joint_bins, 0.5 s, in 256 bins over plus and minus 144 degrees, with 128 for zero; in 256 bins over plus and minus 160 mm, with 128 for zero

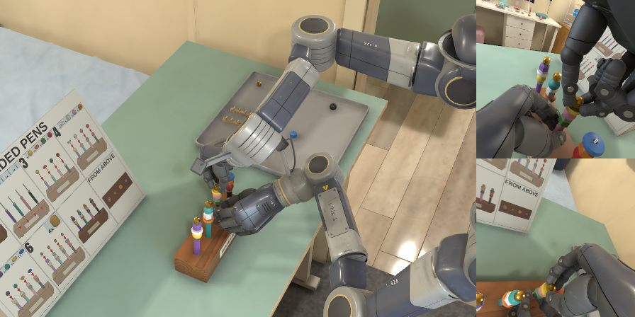R joints 12 88 -91 81 56 -106 116, 544 -83 156, 0 0 -100, 64 -77 0, 6, tips 13 36 124, 24 57 125, 6 56 125, -10 41 61, -22 40 56. L joints -14 38 -61 78 -30 -94 151, 539 -80 86, 74 -36 -58, -43 -90 0, 6, tips 15 -37 124, 21 -58 125, 4 -59 126, -12 -53 122, -27 -54 109. Torso joints 628. Base. Camera 393 808 1111, 9 -71 -70, -99 -12 0

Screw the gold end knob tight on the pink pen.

139 134 122 141 128 149 108 37 128 124 128 128 132 127 128 132 128 128 128 128 128 128 128 128 128 128 128 128 128 128 0 128 128 128 129 128 128 128 128 127 128 128 128 128 128 128 126 128 128 128
